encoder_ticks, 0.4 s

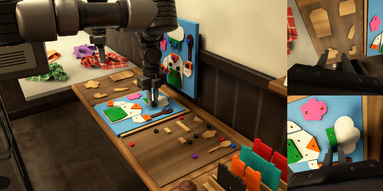R joints 86 1 -117 85 -63 -2 -104, 492 -39 41, 0 0 -100, 99 14 0, 16. L joints 105 37 -125 137 -64 -10 -12, 366 263 148, 0 0 -100, -28 -96 0, 41. Torso joints 892. Base. Camera 152 -964 607, 27 83 -48, 94 -34 -6
3022,2064,718,3016,1334,2024,864,16,3239,2471,628,3609,1323,1935,1907,41,892,0,0,2048

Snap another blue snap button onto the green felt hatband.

3021,2063,717,3012,1335,2025,862,29,3238,2472,628,3609,1323,1934,1906,41,892,0,0,2048
